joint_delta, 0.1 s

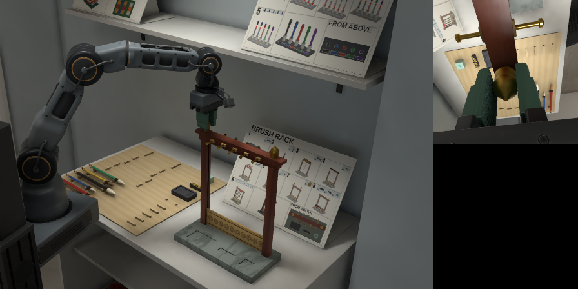R joints 53 22 75 0 83 53, 358 -390 382, 0 1 -100, -96 27 0, 23. Torso joints 496. Base. Camera -915 -1003 986, 82 37 -43, 42 -91 2

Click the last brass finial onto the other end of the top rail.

R500501510500489500477
